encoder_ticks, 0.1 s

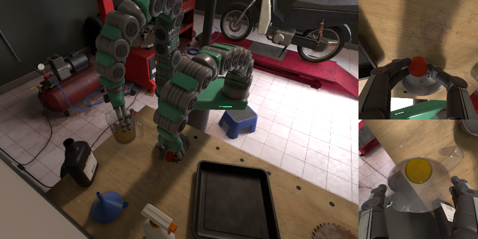R joints 33 2 -8 27 16 22 -67, 442 -418 136, 3 -4 -100, 86 50 0, 126, tips 0 -75 146, 12 74 146, -12 74 146. L joints -29 18 -3 7 8 33 101, 609 -196 89, -11 -2 -99, -41 -91 7, 30, tips 0 25 145, 12 -22 146, -12 -22 146. Camera 1034 -179 740, -69 3 -72, 1 100 2
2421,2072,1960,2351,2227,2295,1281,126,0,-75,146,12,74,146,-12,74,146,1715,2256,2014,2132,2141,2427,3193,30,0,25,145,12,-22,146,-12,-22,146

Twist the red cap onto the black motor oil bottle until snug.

2423,2071,1960,2349,2225,2298,1282,126,0,-76,145,12,75,146,-12,74,146,1715,2256,2014,2132,2141,2427,3193,15,0,-5,133,12,3,135,-12,3,136
